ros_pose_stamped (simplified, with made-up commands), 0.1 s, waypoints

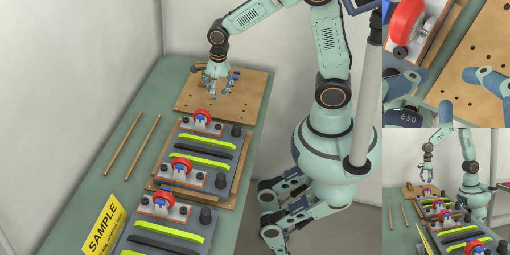R 366 -68 144, 0 1 -100, -21 -98 -1, 43, tips 0 -30 146, 25 15 147, -26 14 146. Base. Camera 384 1141 1074, 5 -73 -68, -100 -7 1
pose: {position: {x: 0.3664, y: -0.0677, z: 0.1443}, orientation: {x: -0.994, y: 0.106, z: 0.000, w: 0.003}}
gripper: {position: 0.0428}
thumb: {thumb_x: 0.0000, thumb_y: -0.0296, thumb_z: 0.1462}
index: {index_x: 0.0253, index_y: 0.0145, index_z: 0.1468}
middle: {middle_x: -0.0258, middle_y: 0.0143, middle_z: 0.1465}
base: {forward: 0.0000, left: 0.0000, turn_left: 0.000}

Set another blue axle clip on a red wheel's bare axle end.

pose: {position: {x: 0.3410, y: -0.1538, z: 0.1333}, orientation: {x: -0.994, y: 0.105, z: 0.002, w: -0.003}}
gripper: {position: 0.0430}
index: {index_x: 0.0252, index_y: 0.0144, index_z: 0.1469}
middle: {middle_x: -0.0256, middle_y: 0.0143, middle_z: 0.1465}
base: {forward: 0.0004, left: 0.0002, turn_left: 0.000}
